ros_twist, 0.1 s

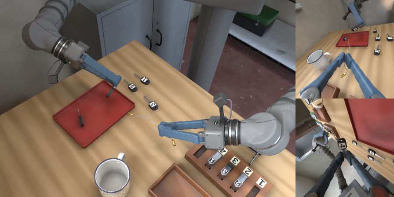R 579 -236 1014, 0 90 -43, -42 -39 -82, 6. L 685 -50 998, 5 -94 -35, -88 12 -46, 0. Camera 1046 7 1586, -59 -18 -78, -32 95 3

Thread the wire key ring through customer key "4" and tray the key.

right_twist: {linear: {x: -0.008, y: -0.086, z: 0.032}, angular: {x: 0.33, y: -0.66, z: 0.34}}
right_gripper: {position: 0.000}
left_twist: {linear: {x: -0.079, y: -0.133, z: -0.002}, angular: {x: -0.35, y: 0.19, z: 0.29}}
left_gripper: {position: 0.000}
